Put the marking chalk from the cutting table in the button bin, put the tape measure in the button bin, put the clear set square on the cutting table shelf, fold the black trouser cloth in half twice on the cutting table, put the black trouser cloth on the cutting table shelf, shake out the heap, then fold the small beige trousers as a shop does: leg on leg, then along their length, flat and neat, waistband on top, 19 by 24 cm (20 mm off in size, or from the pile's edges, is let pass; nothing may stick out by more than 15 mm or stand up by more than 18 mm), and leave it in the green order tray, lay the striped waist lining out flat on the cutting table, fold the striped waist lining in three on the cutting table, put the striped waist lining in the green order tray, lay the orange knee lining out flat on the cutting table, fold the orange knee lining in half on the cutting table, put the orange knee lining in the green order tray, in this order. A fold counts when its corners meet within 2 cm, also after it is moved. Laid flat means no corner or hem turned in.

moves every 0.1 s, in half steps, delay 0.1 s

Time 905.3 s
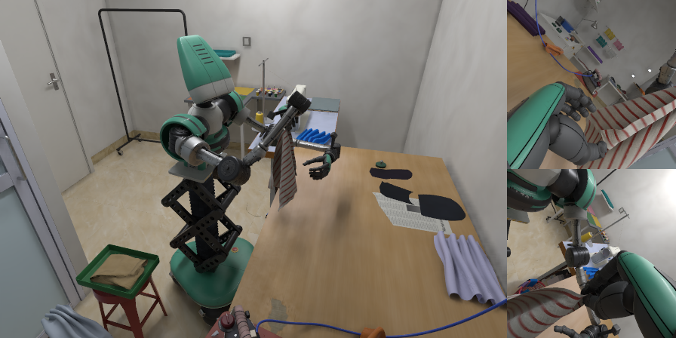C530 R532624546515593532466474591000t514541624i521548625m504545625r487547621l472549610e480641490 L559675555405507471471500596047t514484624i521422625m504422625r488421622l473419609e524670629

L481510488498506502500
L481508488500508502500
L479506490500508502500
L477502492500508500500
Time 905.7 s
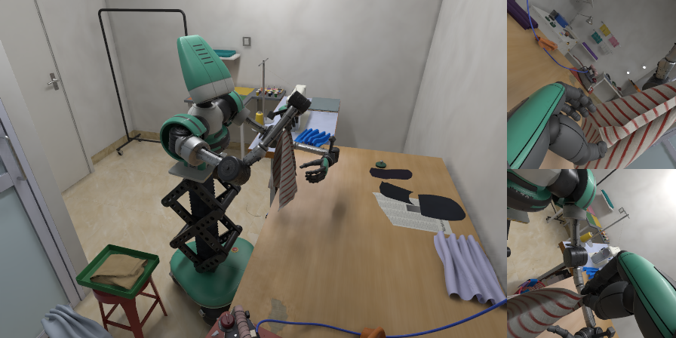C530 R532624546515593532466474591000t514541624i521548625m504545625r487547621l472549610e480641490 L555677552403505476476500597047t514484624i521422625m504422625r488421622l473419610e523671627

L475502495500508500500
L473500495500508500500
L475500495500508500500e497506506
L475500495500508500500e499502508
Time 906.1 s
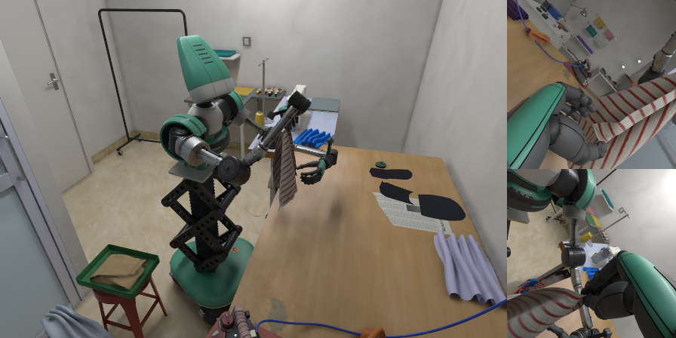C530 R532624546515593532466474591000t514541624i521548625m504545625r487547621l472549610e480641490 L550678551402505481481500598047t514484624i521422625m504422625r488421622l473419610e521673626

L476500497500508500500e499504508
L476500497500506500500e497506508
L479500496500506500500e499504506
L486500497e500502504
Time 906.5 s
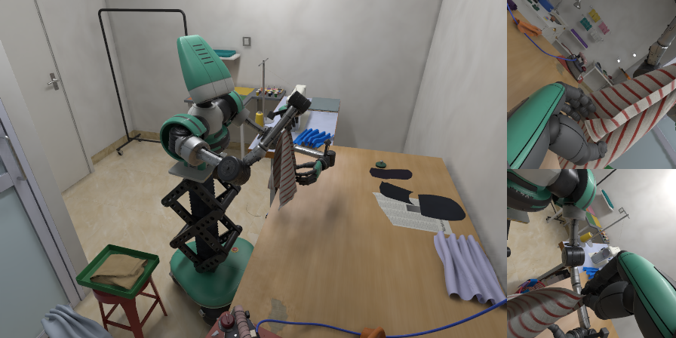C530 R532624546515593532466474591000t514541624i521548625m504545625r487547621l472549610e480641490 L545678550401505487487500599047t514484624i521422625m504422625r488421622l473419610e521674628

L492500499500502500500e500502504
L498500500
hold
hold
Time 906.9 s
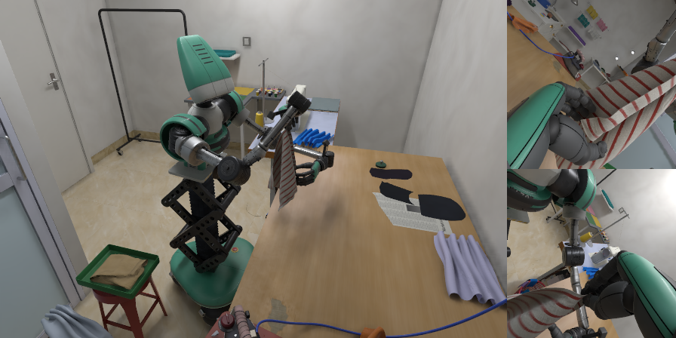C530 R532624546515593532466474591000t514541624i521548625m504545625r487547621l472549610e480641490 L543678550401505489489500599047t514484624i521422625m504422625r488421622l473419610e521674629

hold
hold
Lt501494500i500505500m500505500r500505500l500504500
hold
Lm500505500r500505500
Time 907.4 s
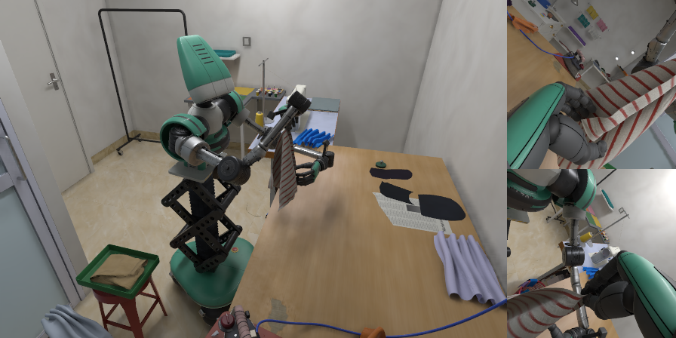C530 R532624546515593532466474591000t514541624i521548625m504545625r487547621l472549610e480641490 L543678550401505489489500599042t515482624i521424625m504424625r488424622l473421610e521674629

Lt500496500i500504500m500505500r500506500l500504500
Lt500496500i500504500m500505500r500506500l500504500
Lt500496500i500504500m500505500r500506500
Lt500496500i500504500m500505500r500506500l500504500
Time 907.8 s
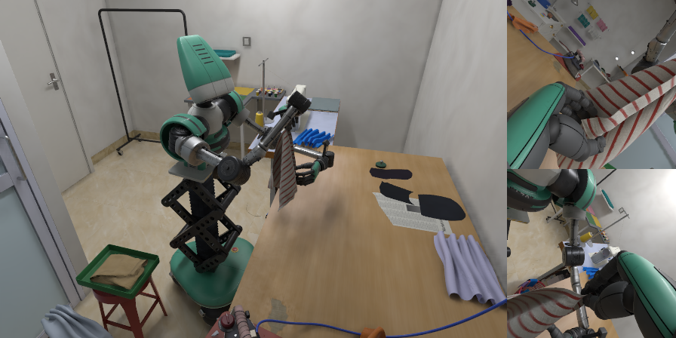C530 R532624546515593532466474591000t514541624i521548625m504545625r487547621l472549610e480641490 L543678550401505489489500599031t515476624i521430625m504430625r488431622l472426610e521674629

Lt500496500i500504500m500505500r500506500l500504500
Lt500496500i500504500m500505500r500506500l500504500
Lt500495500i500504500m500505500r500506500l500505500
Lt500495500i500504500m500505500r500506500l500505500
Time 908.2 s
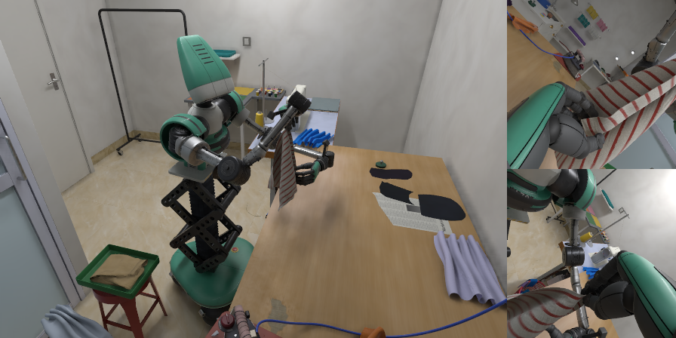C530 R532624546515593532466474591000t514541624i521548625m504545625r487547621l472549610e480641490 L543678550401505489489500599021t515472625i521435625m504436625r488438622l472430610e521674629

Lt500495500i500504500m500505500r500506500l500506500
Lt500495500i500504500m500505500r500506500l500506500
Lt499495500i500505500m500505500r500506500l500506500
Lt499495500i500505500m500505500r500506499l500506500
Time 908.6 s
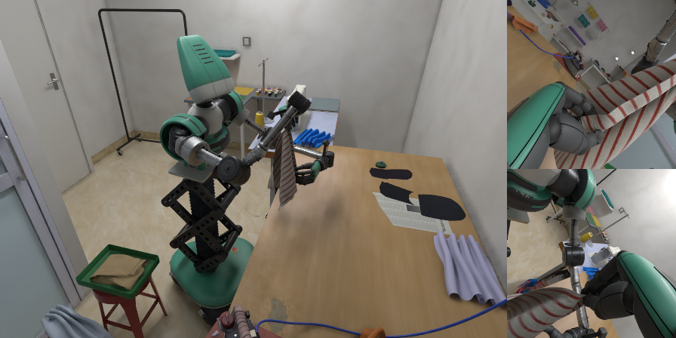C530 R532624546515593532466474591000t514541624i521548625m504545625r487547621l472549610e480641490 L543678550401505489489500599010t516466625i521439625m504442625r488445622l472438610e521674629

Lt500495500i500505500m500505500r500506499l500506500
Lt500495500i500505500m500505500r500505500l500506500
Lt500495500i500505500m500505500l501506500
Lt500494500i500505500m500505500l501506500
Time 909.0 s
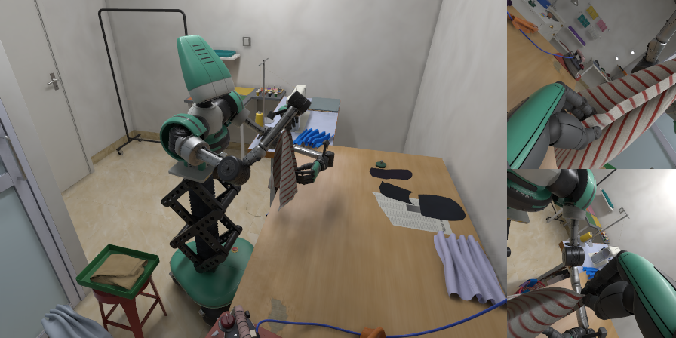C530 R532624546515593532466474591000t514541624i521548625m504545625r487547621l472549610e480641490 L543678550401505489489500599000t515460625i521445626m504448626r487452622l472445610e521674629

Lt500493499i500506499m500505499l501505499
Lt500492499i500507498
Lt501491497i500506498
Lt502479491i499511495m501507496
